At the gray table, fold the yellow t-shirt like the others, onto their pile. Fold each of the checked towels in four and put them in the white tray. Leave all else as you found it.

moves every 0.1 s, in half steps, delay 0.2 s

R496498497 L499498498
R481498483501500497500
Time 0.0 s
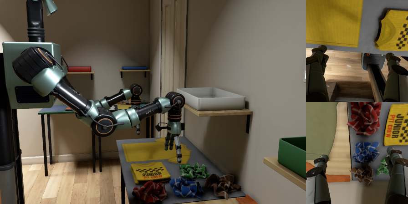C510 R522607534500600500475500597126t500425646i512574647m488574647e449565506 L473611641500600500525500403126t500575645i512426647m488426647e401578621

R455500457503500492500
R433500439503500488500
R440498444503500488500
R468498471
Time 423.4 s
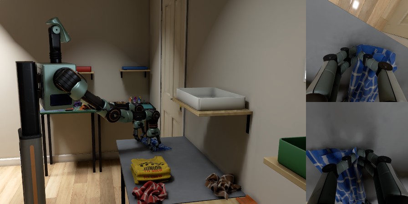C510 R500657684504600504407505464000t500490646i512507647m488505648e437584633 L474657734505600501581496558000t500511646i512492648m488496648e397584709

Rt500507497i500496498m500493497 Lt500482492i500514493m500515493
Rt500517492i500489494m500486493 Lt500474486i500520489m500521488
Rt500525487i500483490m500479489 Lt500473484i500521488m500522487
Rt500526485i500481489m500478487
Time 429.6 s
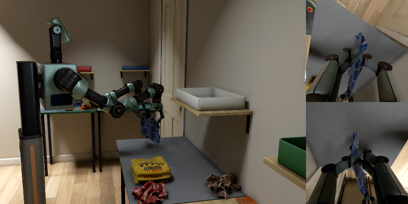C510 R503614687500599514406505465000t500491645i512504647m488502647e441578635 L476614734513599492578494563000t500509646i512498645m488498647e399581710

R458506467512498507500 L451506468489498492500
R459508471514498507500 L452508469489498490500
R464516475512500506500 L459518473489500490500
R473526480509500505500 L468528480492500493500
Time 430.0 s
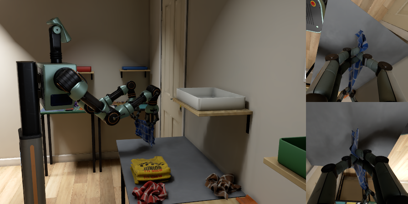C510 R495615681494597523406503465000t500491645i512504647m488502647e436588630 L466615728518597485577495564000t500509646i512498645m488498647e391591705

R490538494499500503500 L490538494500500500500
R510544506490500498500 L512544506506500508500
R524544518487500495500 L527544514510500513500
R531540523486500493500 L532540520510500513500
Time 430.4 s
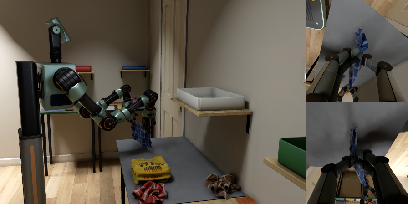C510 R491622679492596526406502465000t500491645i512504647m488502647e431595625 L462622725521596482577495564000t500509646i512498645m488498647e384598702

R533534524488500493500 L534534521511500508500
R533530524489500492500 L534530521512500506500
R533530524491500491500 L534530521512498503500
R533530524493502490500 L536530520512498501500
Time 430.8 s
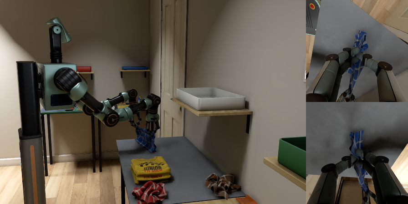C510 R498631683496599516406502465000t500491645i512504647m488502647e434590630 L468631729513599489577497564000t500509646i512498645m488498647e389593704

R533532522497502488500 L534532521510500498500
R532534520500500487500 L533534522511500495500
R531536519502500486500 L530536521512498492500
R531536519504502485500 L531536519513498490500
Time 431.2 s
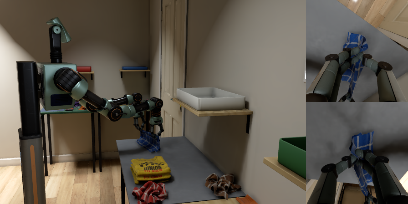C510 R505638688503599511406507466000t500491645i512504647m488502647e439583633 L476638734513599497577492564000t500509646i512498645m488498647e394588706

R532536520506502484500 L532536520514500487500
R529536519508500483500 L529536519514500487500
R526536518509500482500 L526536518513498485500
R523534516510502480500 L526534517512498483500
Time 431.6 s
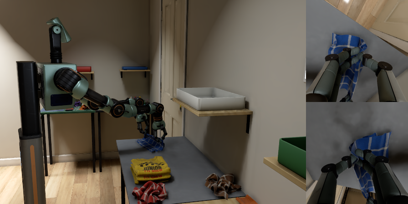C510 R513646693513598514407517466000t500491645i512504647m488502647e442578635 L484646738520598506575481563000t500509646i512498645m488498647e396585708

R521532512510502480500 L522534514514500482500
R516528510511500481500 L517528512514500482500
R509516505507500488500 L509516505
R500504500 L503504501
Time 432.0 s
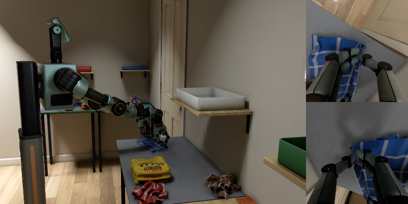C510 R518654696526594520410532468000t500491645i512504647m488502647e444575636 L490654742530594515572467561000t500509645i512498645m488498647e397584709

R497496499 L498496501502500499500
hold
hold
hold
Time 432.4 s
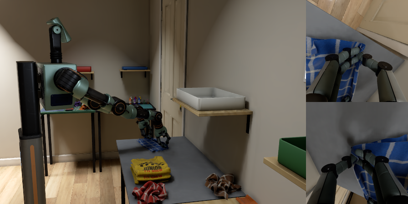C510 R520656697530593522412536469000t500491645i512504647m488502647e444575636 L491655743533593517571463560000t500509645i512498645m488498647e397585708

hold
hold
R496494495
hold
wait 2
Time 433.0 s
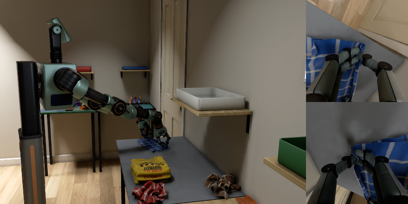C510 R520655697530593522412536469000t500491645i512504647m488502647e444575635 L491655743533593517571463560000t500509645i512498645m488498647e396585708

Rt500524486i500483490m500481489 Lt500476486i500515492m500520489
R496494497t500510494i500496496m500495495 L500496500t500490493i500502497m500505495
R499492498t500488499i500517500m500517499 L500494500t500512499i500482501m500483499
R499492498t500476501i500525501m500528500 L500492500t500524500i500473501m500472499
R499490498t500473502i500524501m500527501 L498492501t500527502i500475502m500473501
R496488497t500484501i500517500m500519500 L498490501t500516501i500482501m500481501
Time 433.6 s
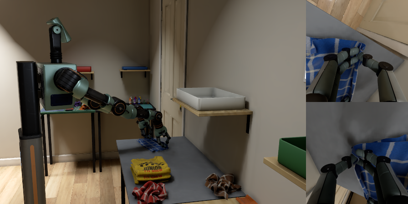C510 R520655697530593522412536469000t500491644i512507645m488505646e444575636 L491655743533593517571463560000t500510644i512494645m488495646e397584708

R496484497t500494500m500509500 L497486499i500491500m500492500
R494482496m500503500 L496482497t500501500i500496500
R494472496m500501500 L496474497
R494464496 L497462499
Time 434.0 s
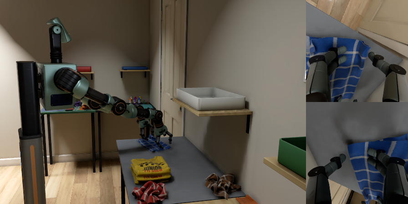C510 R520653697530593522412535469049t500466646i512532647m488532647e444575635 L491653743533593517571463560049t500534646i512468647m488468647e397584708

R494454496 L495452498
R491448495 L492448493
R478454495497498508500 L490456483494502505500
R466460494495498518500 L489460472485504511500
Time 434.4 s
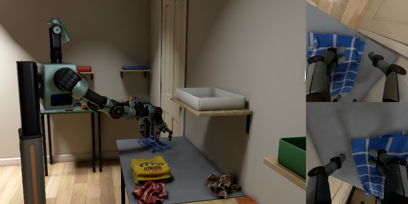C510 R520647697530593522412536469050t500466646i512533646m488533647e441580635 L491647743533593517571463560050t500535646i512467647m488467647e396586707

R463464496495498522500 L487464468481506516500
R461468496495498522500 L486468467482506518500
R461468496493498523500 L486468467484506517500
R460466495493498523500 L488466466483504515500
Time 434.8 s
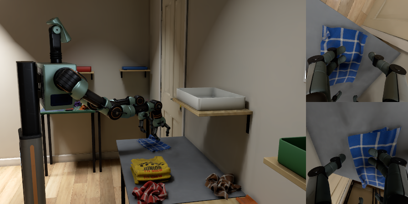C510 R514638696520596520409526468050t500466646i512533646m488533647e439581635 L489639738528596509574473561050t500535646i512467647m488467647e397584707

R460466495492498521500 L488466466481504516500
R463470496494498520500 L487470468483506515500
R476480496 L491480482489504510500
R491490495498500505500 L494490492
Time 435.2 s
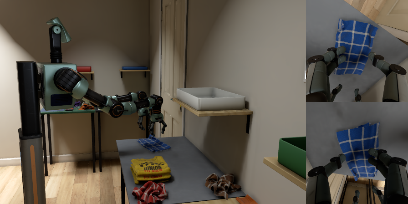C510 R506632696504599516407510465050t500466646i512533646m488533647e441578637 L486632731516599496579490561050t500535646i512467647m488467647e401579708

hold
hold
hold
hold
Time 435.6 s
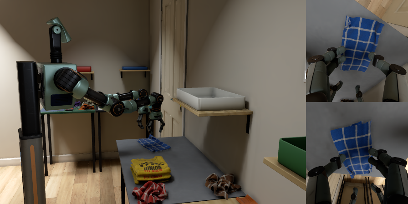C510 R503630695498599514406504465050t500466646i512533646m488533647e441576637 L485630729512599491580496560050t500535646i512467647m488467647e403576709

R497500499 L498498501
L500498500
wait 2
R497498499
hold
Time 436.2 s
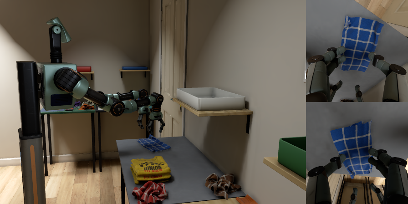C510 R503630695499599514406504465050t500466646i512533646m488533647e441576637 L486630729512599491580496560050t500535646i512467647m488467647e403576709

B500502498
B500509493
B500518485
B500529475
B501538468
B502548461
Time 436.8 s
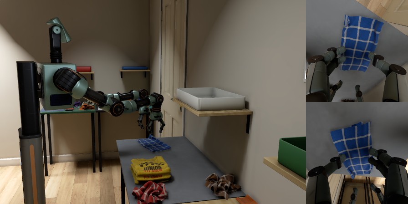C510 R503630694499599515406504467050t500466646i512533646m488533647e440576638 L487630728511599491581496558050t500535646i512467647m488467647e403576711

B502554455
B503560448
B503564445
B504567443
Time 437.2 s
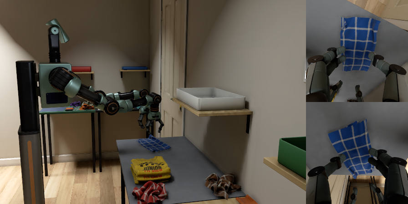C510 R501630695500599515403504477050t500466646i512533646m488533647e432576645 L488630730510599489587496549050t500535646i512467647m488467647e403576722

B504571439
B504572438
B504572439
L496498502 B504569442
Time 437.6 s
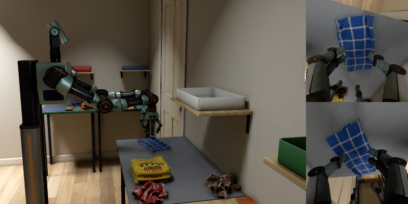C510 R498630694503599514400504494050t500466646i512533646m488533647e422576657 L491630731508599488594496534050t500535646i512467647m488467647e406575737

B504566444
B503559449
R498498496 B502553454
B502547460
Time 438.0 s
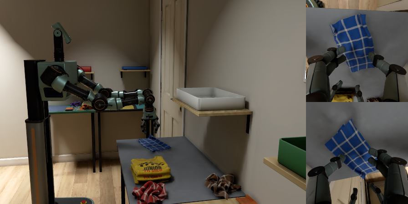C510 R494630695505599513401504511050t500466646i512533646m488533647e413576670 L493630733506599486598496517050t500535646i512467647m488467647e411575752

B501539467
B501530475
B500520483
B500509492
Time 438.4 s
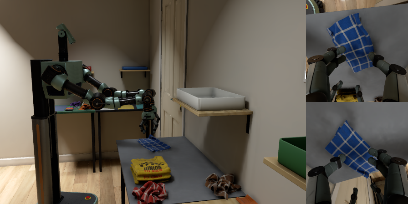C510 R492630695507599513403504523050t500466646i512533646m488533647e408576681 L496630733504599486600496505050t500535646i512467647m488467647e416576762

B500505495
B500511491
B499522482
B499534472
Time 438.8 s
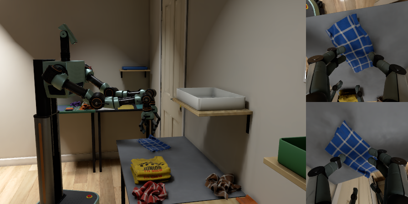C510 R492630695507599512404504526050t500466646i512533646m488533647e407576684 L497630733504599486600496502050t500535646i512467647m488467647e418576765

B499544465
B499553458
B499559453
B499565447
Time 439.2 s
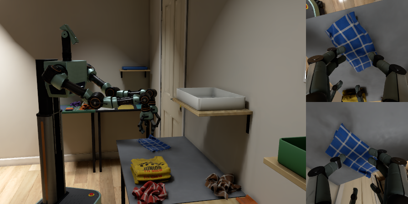C510 R489630695508599512406504533050t500466646i512533646m488533647e405576691 L497630732503599486600496495050t500535646i512467647m488467647e421576771

B500567445
B500570442
B501571441
B500569443
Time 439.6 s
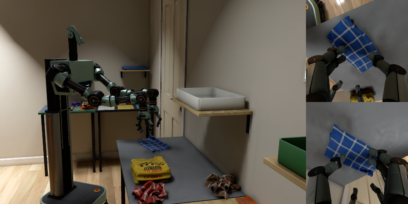C510 R486630699510599511412504546050t500466646i512533646m488533647e401576706 L499630734501599485598496480050t500535646i512467647m488467647e429576783

B500565447
B500561450
B500555455
B499548461
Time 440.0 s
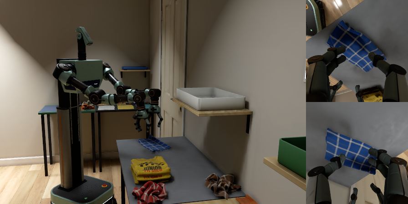C510 R482630702511599509420504560050t500466646i512533646m488533647e400576723 L501630735498599485593496464050t500535646i512467647m488467647e440576794

B499538469
B499528476
B500516486
B500508493
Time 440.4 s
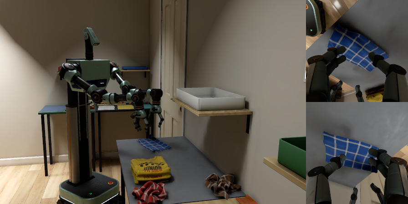C510 R480630705512599507428504569050t500466646i512533646m488533647e401576735 L503630735497599485588496454050t500535646i512467647m488467647e449576801

B500508493
B501517487
B503531476
B504544467
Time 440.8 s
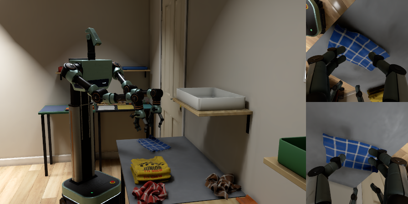C510 R479630705512599507430504572050t500466646i512533646m488533647e401576738 L503630734496599486587496451050t500535646i512467647m488467647e452576802

B505553460
B506560455
B507566450
B508568447
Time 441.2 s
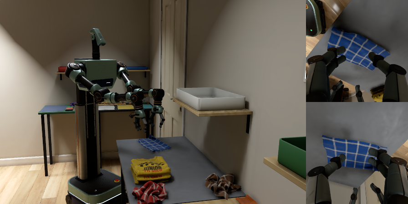C510 R480630707513599506437504577050t500466646i512533646m488533647e405576747 L506630734495599486582496444050t500535646i512467647m488467647e461576806

B508567448
B507562451
B506558455
B506551460
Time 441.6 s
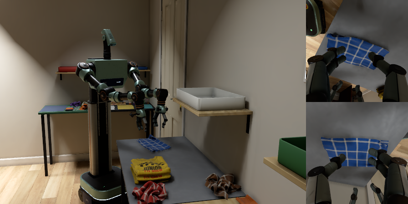C510 R482630710514599504449504586050t500466646i512533646m488533647e414576760 L512630733493599487573496432050t500535646i512467647m488467647e477576811

B505541468
B503529476
B501518486
hold
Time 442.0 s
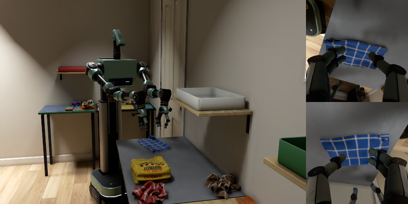C510 R484630712514599502459504591050t500466646i512533646m488533647e421576770 L516630732491599488565496424050t500535646i512467647m488467647e491576813

hold
hold
hold
hold
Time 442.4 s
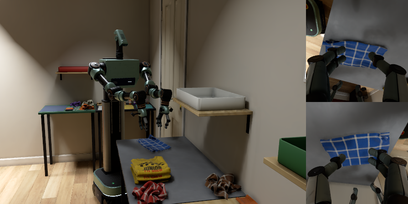C510 R484630712514599502462504592050t500466646i512533646m488533647e423576772 L516630731491599488563496422050t500535646i512467647m488467647e493576813

hold
hold
hold
hold
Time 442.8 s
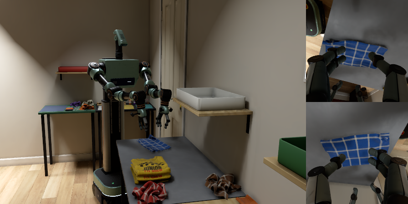C510 R484630712514599502462504592050t500466646i512533646m488533647e423576772 L516630731491599488563496422050t500535646i512467647m488467647e493576813

hold
hold
B506501498
B518504494
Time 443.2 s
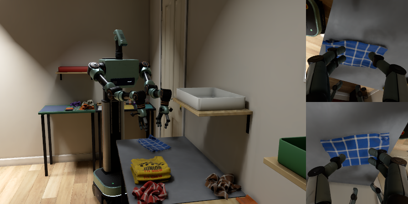C510 R484630712514599502462504592050t500466646i512533646m488533647e423576772 L516630731491599488563496422050t500535646i512467647m488467647e494576813

B529506491
B532507490
B526505492
B513503497
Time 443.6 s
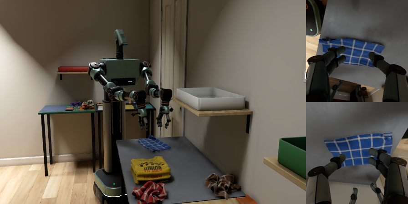C510 R485630707515599501463504593050t500466646i512533646m488533647e426576767 L518629726491599488562496421050t500535646i512467647m488467647e497575807

hold
hold
hold
hold
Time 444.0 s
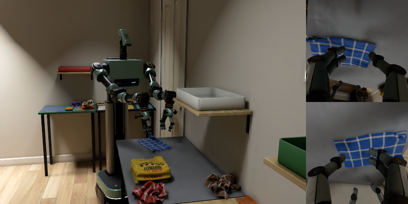C510 R489631699514599502464503593050t500466646i512533646m488533647e430577762 L522631717491599489561497421050t500535646i512467647m488467647e501576801

hold
hold
hold
hold
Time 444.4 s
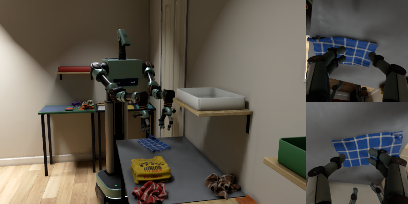C510 R488630701514599502464504593050t500466646i512533646m488533647e429576762 L521630719491599488561496421050t500535646i512467647m488467647e501575801

hold
R497500504 L497500504
R499510507503498501500 L493510503501502502500
R497520512504498500500 L486522507503504505500
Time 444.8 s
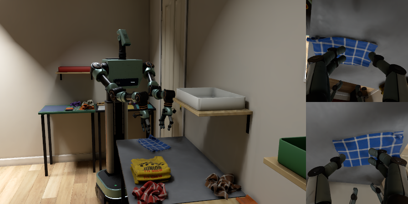C510 R488630701514599502464504593050t500466646i512533646m488533647e429576762 L521630719491599488561496421050t500535646i512467647m488467647e501576801

R497526517506498499500 L480526509503504505500
R494528520504496500500 L479526512504502503500
R495528518504496500500 L478526510504502503500
R497528517 L480528509
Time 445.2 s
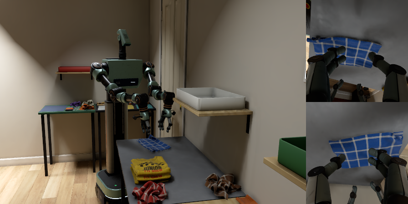C510 R488634702514599505463501593050t500466646i512533646m488533647e429577762 L519634719488599490559499419050t500535646i512467647m488467647e501576801

R497528517 L482530509501502502500
R498528519501498502500 L482528509501502502500
R497528517 L482528509500502500500
R497526517 L480528509501502497500
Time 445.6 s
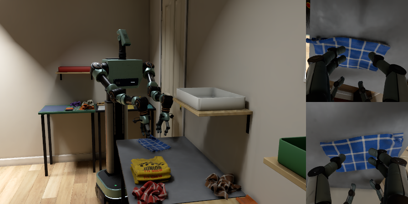C510 R488640706514599507461499592050t500466646i512533646m488533647e429579763 L515640721487599492558501419050t500535646i512467647m488467647e499578802

R495528518499500503500 L480528509503500496500
R496528515495500504500 L482528509502500495500
R497530512494500507500 L486530507503500492500
R498532510494500507500 L491532504503500492500
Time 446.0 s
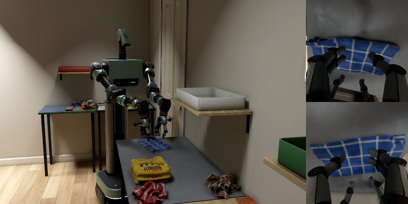C510 R487647709512599507461498592050t500466646i512533646m488533647e429581765 L512647722487599493557502418050t500535646i512467647m488467647e497579803

R500532504494500505500 L496530502503500492500
R500530504495500504500 L498530505502500495500
R499516503 L500516504500500496500
R496504502498500501500
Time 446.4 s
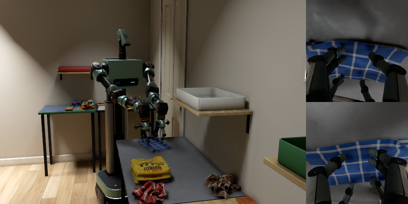C510 R487654710508600503461500592050t500466646i512533646m488533647e430581766 L510654723493600496557501418050t500535646i512467647m488467647e496577801

hold
hold
hold
hold
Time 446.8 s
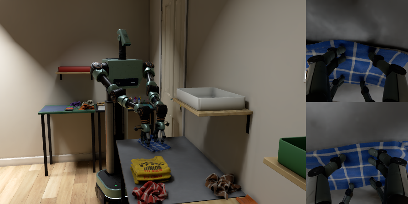C510 R487657710507600502461500592050t500466646i512533646m488533647e430579766 L510657723495600496557500418050t500535646i512467647m488467647e496576800

L497498504
R497500504 L497500504
R497502504 L497502504
R499504503 L498504505
R499506503 L498506505
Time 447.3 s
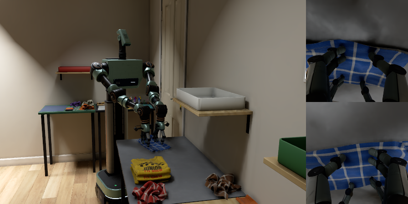C510 R487657710507600502461501592050t500466646i512533646m488533647e430579766 L510657722495600496557500418050t500535646i512467647m488467647e496575800

L500508504
R497504504i500500501 L500506504
hold
hold
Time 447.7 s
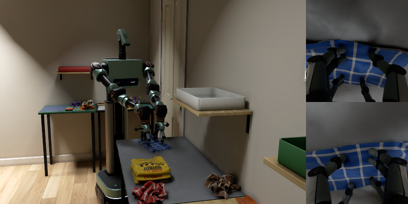C510 R487657710507600502460500592050t500466646i512533646m488533647e431578764 L510657722495600496557500418050t500535646i512467646m488467647e498572798

Rt500502500i500499501m500498500 Lt500498500i500501501m500502500
Rt500505500i500496501m500495500 Lt500495500i500504501m500505500
Rt500505500 Lt500495500
Rt500505500i500496501m500495500 Lt500495500i500504501m500505500
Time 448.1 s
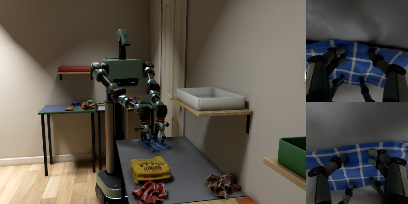C510 R487657710506600503461500592049t500466646i512532646m488532647e431578765 L510657723494600496557500418049t500534646i512467646m488468647e498572798

Rt500506500i500495500m500495500 Lt500494500i500505500m500505500
Rt500506500m500495500 Lt500494500m500505500
Rt500506500i500495500m500495500 Lt500494500m500505500
Rt500506500m500495500 Lt500494500i500504501m500505500
